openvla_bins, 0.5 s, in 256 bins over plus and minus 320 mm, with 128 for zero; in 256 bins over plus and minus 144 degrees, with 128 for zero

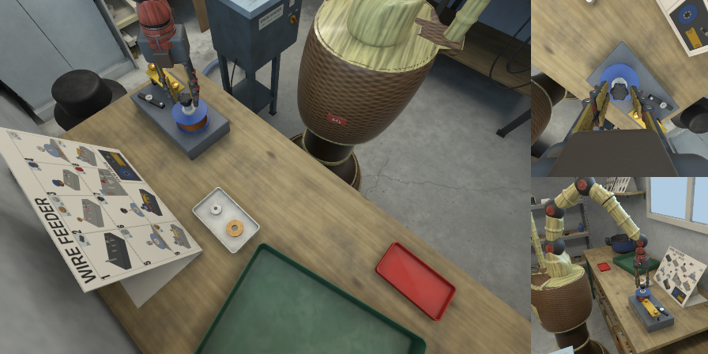R -215 -214 665, -2 44 90, -100 5 -5, 44. Camera 1438, 2 -44 -90

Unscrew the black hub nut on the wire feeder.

128 128 128 127 152 177 85
